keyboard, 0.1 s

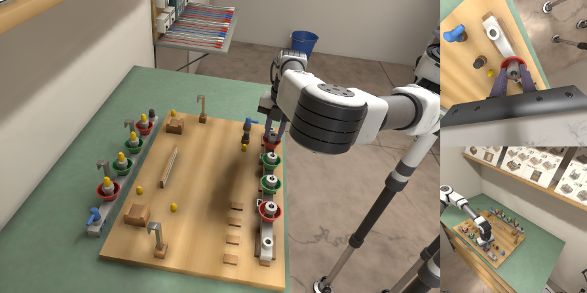R 205 555 735, -1 100 0, 91 1 -42, 26. Base. Camera 652, 6 64 77, 100 -9 0

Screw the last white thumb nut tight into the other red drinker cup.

> e12 x9
